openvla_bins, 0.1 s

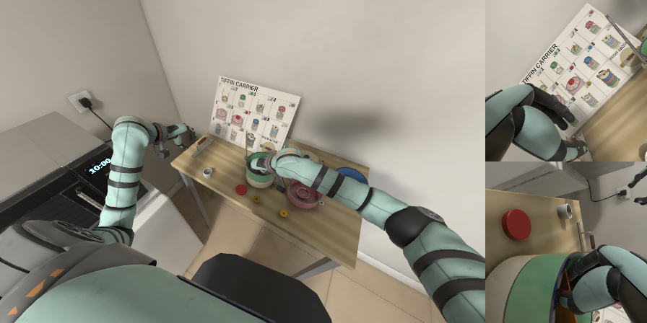R 68 30 656, 16 22 96, -94 -26 22, 0, tips 13 34 104, 18 45 105, 4 43 105. L -195 -70 597, 17 43 89, -50 81 -29, 25, tips 13 -20 104, 17 -58 105, 3 -58 105. Base. Head 20 47. Camera 593, -1 -66 -75

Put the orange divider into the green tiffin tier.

128 128 128 128 128 128 0 128 127 128 128 130 128 128 130 128 128 128 128 128 128 128 81 128 128 128 128 128 128 128 128 128 128 128 128 128 128
